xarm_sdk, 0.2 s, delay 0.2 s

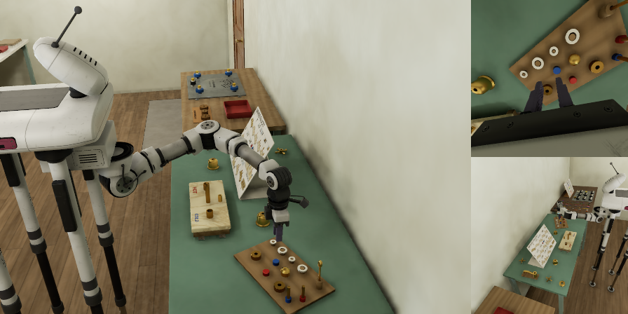R 760 -154 121, 0 1 -100, 2 -100 -1, 26. Base. Camera 508 -1268 1027, 9 88 -47, 99 -12 -3
arm.set_servo_cartesian([760.5, -153.9, 120.7, -179.6, -0.2, 1.2])
arm.set_gripper_position(198)
base.move(0.0, 0.0, 0.0)

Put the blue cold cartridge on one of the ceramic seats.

arm.set_servo_cartesian([760.6, -253.6, 120.5, -179.8, -0.4, 0.6])
base.move(0.1, 0.0, 0.0)
